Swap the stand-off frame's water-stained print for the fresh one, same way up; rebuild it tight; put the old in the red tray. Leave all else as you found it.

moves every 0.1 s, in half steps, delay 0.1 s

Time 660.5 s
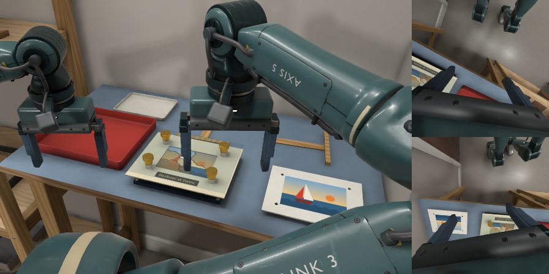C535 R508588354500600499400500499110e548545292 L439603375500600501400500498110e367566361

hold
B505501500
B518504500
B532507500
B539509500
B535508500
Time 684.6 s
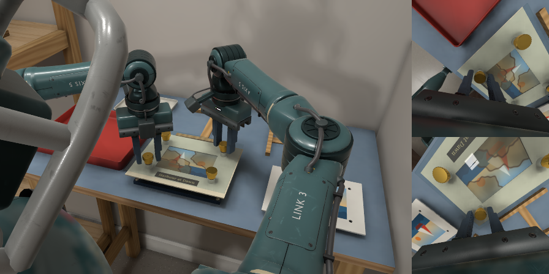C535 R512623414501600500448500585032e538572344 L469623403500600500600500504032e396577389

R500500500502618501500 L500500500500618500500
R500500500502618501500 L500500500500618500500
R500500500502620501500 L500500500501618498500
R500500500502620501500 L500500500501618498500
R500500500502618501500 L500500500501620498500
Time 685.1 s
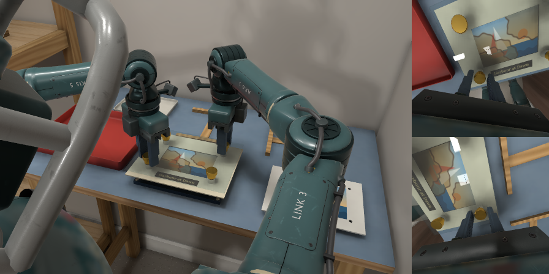C535 R512623414501600500554500584032e538571344 L470623403500600500548500412032e396578389

R500500500502618501500 L500500500500620500500
R500500500502618501500 L500502500500618500500
R500500500502620501500 L500502500501618498500
R500500500502620501500e501490496 L500500500501620498500
R500500500502618501500 L500500500500620500500
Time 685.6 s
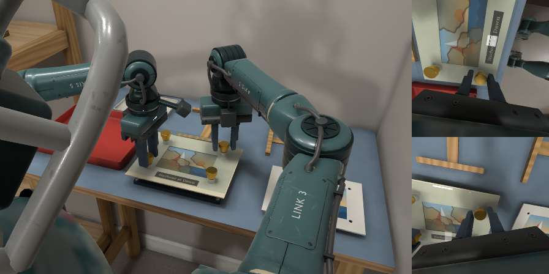C535 R512623414500600500599500488032e538570344 L470623404500600500442500419032e396578389

R500500500502618501500 L500500500500620500500
R500500500502618501500 L500500500500618500500
R500500500502620501500 L500500500501618498500
R500500500501620503500 L500500500501620498500
R500500500501620503500 L500500500500620500500
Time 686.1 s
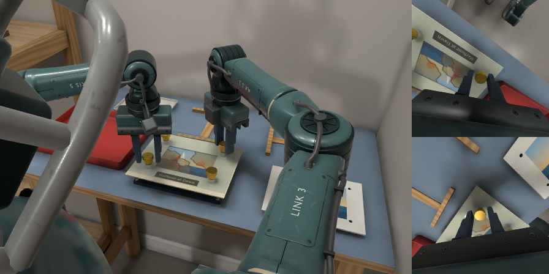C535 R512623414500600500532500405032e538569344 L470623403501600500402500517032e396578389

R502500501502618501500 L500500500500618500500
R500500500502614501489 L500500500500614500489
R500500500500580500500 L500500500500578500500
L500500500500532500500
R500500500500506500500
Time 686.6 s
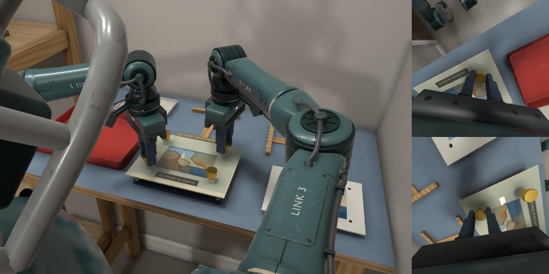C535 R512623414501600500445501416024e538569344 L469623404500600500453500588024e396578389

R500500500500498500500 L500500500500496500500
R500500500500460500500 L500500500500458500500
R500500500500412500500 L500500500500412500500
R500500500498386499500 L500500500500388500500
R500500500498382499500 L500500500500384500500
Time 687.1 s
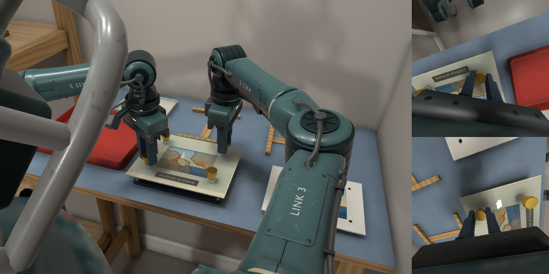C535 R512623414500600501485501401024e538569344 L469623404500600500421500561024e396578389

R500500500498382499500e501504498 L501500498499382502500e500492500
R500500500498382499500 L501500498499380502500
R500500500499380497500 L503500499500380500500
R500500500499380497500 L502500501500382500500
R501500498498382499500 L502500501500382500500
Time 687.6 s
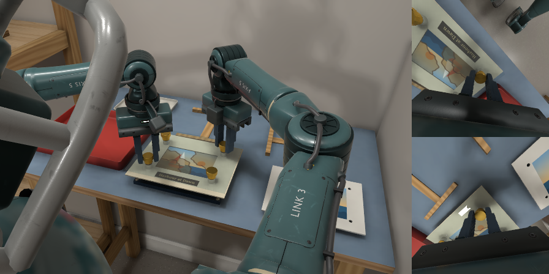C535 R512623414500600501582500443024e538570344 L469623404500600500411500455024e396577389

R501500498498380499500 L502500501500380500500
R501500498498382499500 L502500501500382500500
R501500498498380499500 L502500501499380502500
R501500498499380497500 L502500501499380502500
R501500498499382497500 L502500501500382500500
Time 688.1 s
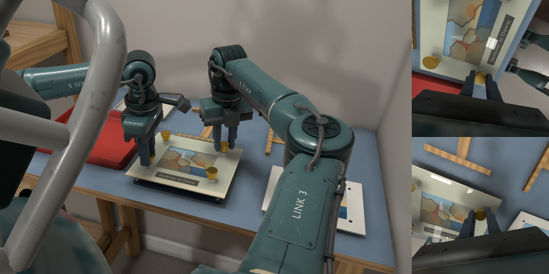C535 R512623414500600501587500550024e539571344 L469623403500600499502499400024e396577389

R501500498498382499500 L502500501500382500500
R500500500498380499500 L502500501500380500500
R500500500499382497500 L501500503499382502500
R500500500499382497500 L501500503499382502500
R500500500498380499500 L501500503501380503500
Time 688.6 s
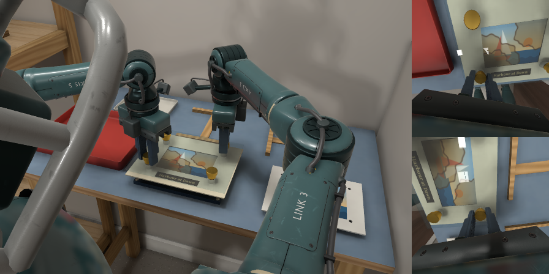C535 R512623414500600501494499600024e539572344 L469623403500600499590500457024e396578389

R500500500498382499500 L501500503502380501500
R500500500498382499500 L501500503502380501500
R500500500499382497500 L501500503500382500500
R500500500499382497500 L501500503499382502500e498494499
R500500500499384497508 L499500502499384502508
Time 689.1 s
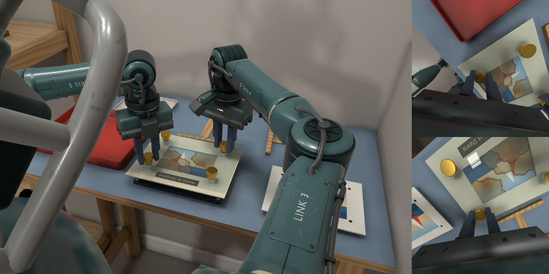C535 R512623414500600501408500538024e539572344 L470623403501600500578500563024e396577389

R500500500498420499500 L499500502502422501500
R500500500498468499500 L500500500500468500500
hold
hold
R500500500500500500500
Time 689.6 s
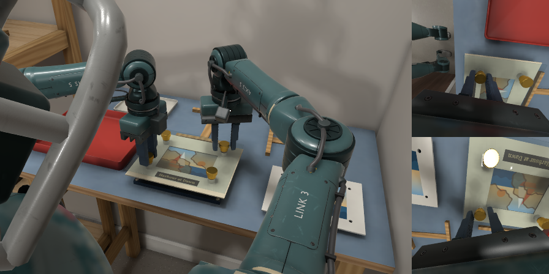C535 R512623414500600500400500492032e539572344 L470623403500600500541500591025e396577389

hold
hold
R500500500500504500500 L500500500500504500500
R502500501500540500500 L500500500500540500500
R502500501500586500500 L500500500500586500500
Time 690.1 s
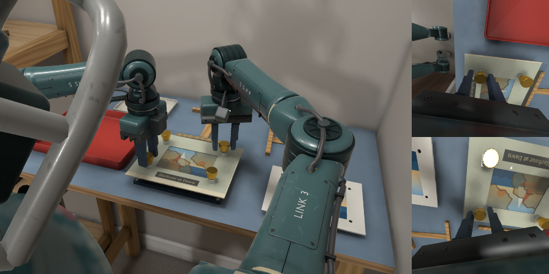C535 R512623414500600500400500493032e539572344 L469623403500600500542500591032e396577389

R500500500502612501500 L500500500501612498500
R500500500502618501500 L500500500501618498500
R500500500502620501500 L500500500500618500500
R500500500502620501500 L500500500500618500500
R500500500502618501500 L500500500501620498500
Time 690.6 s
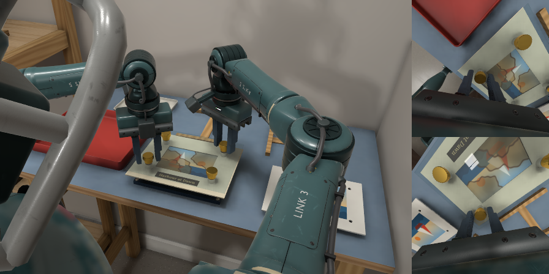C535 R512623414500600500448500586032e539572344 L470623403500600499600500504032e397577389

R500500500502618501500 L499500502501618498500
R500500500502620501500 L500500500501618498500
R500500500501618503500 L500500500501620498500
R500500500501618503500 L500500500501620498500
R500500500502618501500 L500500500500618500500
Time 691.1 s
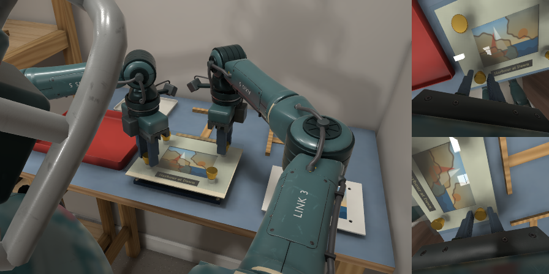C535 R512623414500600500554500584032e539572344 L470623403500600500547500412032e396577389

R500500500502618501500 L500502500500618500500
R500500500502618501500e498490499 L500500500501618498500
R500500500502620501500 L500500500501618498500
R500500500502618501500 L500498500500618500500
R500500500501618503500 L500498500500618500500
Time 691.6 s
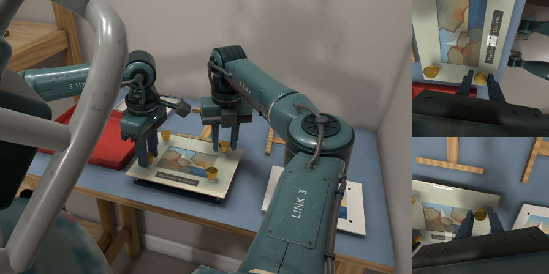C535 R512623414500600501599500487032e539570344 L469623403500600500441500419032e397578389

R500500500501618503500 L500502500501618498500
R500500500500618500500 L500502500501618498500
R500500500500618500500 L500500500500618500500
R500502500502618501500 L500500500500620500500
R500500500502620501500 L500500500500620500500
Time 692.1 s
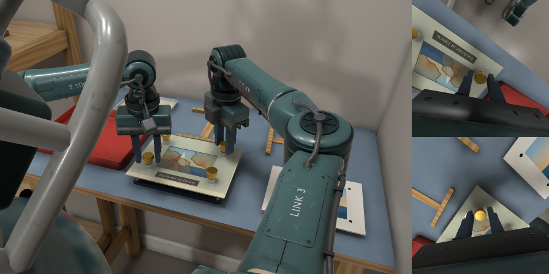C535 R512623414500600500533500406032e538569344 L469623403500600500401500517032e396578389

R500500500502620501500 L500500500501620498500
R500500500502616501500 L500500500501616498500
R500500500501578503500 L500500500500578500500
R500500500499532502500 L500500500500532500500
hold
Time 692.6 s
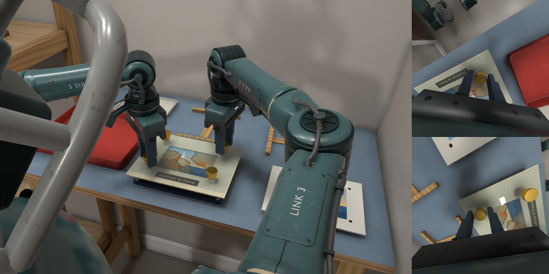C535 R512623414500600501445501416032e538569344 L469623403500600500453500588032e396579389

hold
hold
hold
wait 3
R500500500500500500489 L500500500500500500489
hold
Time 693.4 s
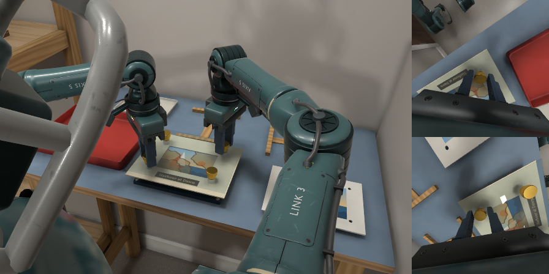C535 R512623414500600500445500417028e538569344 L469623403501600500454500589032e396579389

hold
hold
R498500499500482500500 L500500500499482502500
R498500499500436500500e499500502 L500500500499436502500e502492501
R500500500498398499500 L502500501500398500500
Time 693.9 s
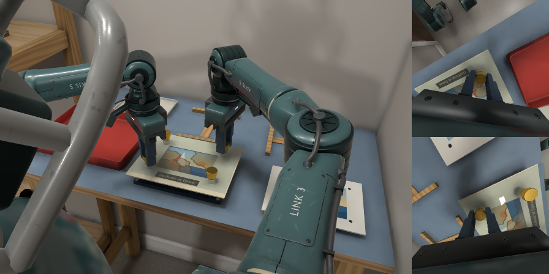C535 R512623414500600500464500407024e538569344 L469623403500600500436500577024e396578389

R500500500499384497500 L502500501500384500500
R500500500499382497500 L500500500500380500500
R498500499498380499500 L500500500500380500500
R498500499498380499500 L500500500499382502500
R498500499498380499500 L500500500499380502500
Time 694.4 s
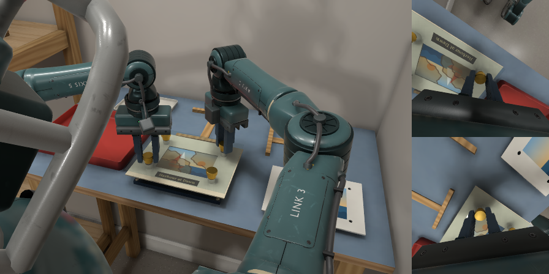C535 R512623414500600500558500419024e538570344 L469623403500600500401500488024e396578389

R500500500498380499500 L502500501499380502500
R498500499498380499500 L502500501500380500500
R497500501498382499500 L500500500500382500500
R497500501498380499500 L500500500499382502500
R497500501498380499500 L502500501499380502500
